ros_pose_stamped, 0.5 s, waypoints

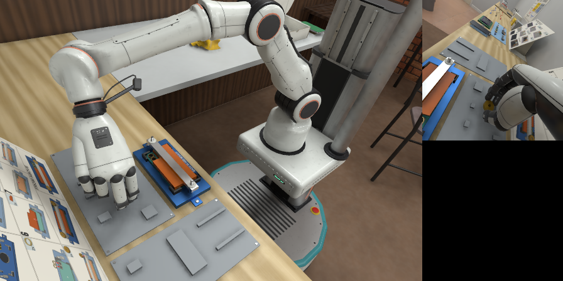R 680 -18 49, 0 2 -100, 17 98 1, 21, tips 21 42 177, 34 85 179, 8 83 178, -14 58 81, -31 59 73. Base. Camera 837 396 616, -53 -52 -67, -77 63 12
pose: {position: {x: 0.6798, y: -0.0180, z: 0.0486}, orientation: {x: -0.087, y: -0.996, z: -0.008, w: 0.001}}
gripper: {position: 0.0210}
thumb: {thumb_x: 0.0211, thumb_y: 0.0417, thumb_z: 0.1767}
index: {index_x: 0.0340, index_y: 0.0850, index_z: 0.1788}
middle: {middle_x: 0.0084, middle_y: 0.0830, middle_z: 0.1781}
ring: {ring_x: -0.0142, ring_y: 0.0582, ring_z: 0.0807}
little: {little_x: -0.0307, little_y: 0.0589, little_z: 0.0733}
base: {forward: 0.0000, left: 0.0000, turn_left: 0.000}

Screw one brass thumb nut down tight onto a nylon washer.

pose: {position: {x: 0.6113, y: 0.0149, z: 0.0952}, orientation: {x: -0.016, y: -1.000, z: -0.008, w: 0.001}}
gripper: {position: 0.0062}
thumb: {thumb_x: 0.0229, thumb_y: 0.0563, thumb_z: 0.1725}
index: {index_x: 0.0319, index_y: 0.0764, index_z: 0.1757}
middle: {middle_x: 0.0084, middle_y: 0.0775, middle_z: 0.1751}
ring: {ring_x: -0.0150, ring_y: 0.0615, ring_z: 0.0791}
little: {little_x: -0.0307, little_y: 0.0598, little_z: 0.0725}
base: {forward: -0.0001, left: 0.0000, turn_left: 0.000}
